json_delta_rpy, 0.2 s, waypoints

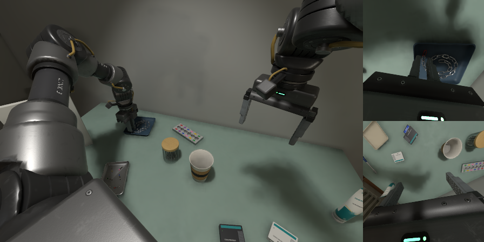R 478 81 323, 0 0 -100, 0 100 0, 110. L 432 659 36, 0 0 -100, 94 33 0, 16. Base. Camera 116 55 581, 60 50 -62, 64 -77 0

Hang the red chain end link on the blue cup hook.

{"right": {"position": {"x": 0.2, "y": 0.0, "z": -0.1}}, "left": {"position": {"x": -0.5, "y": 1.0, "z": -5.4}, "rotation": {"roll": 0.0, "pitch": 0.0, "yaw": 0.5}}, "base": {"forward": 0.1, "left": 0.0, "turn_left": 0.0}}
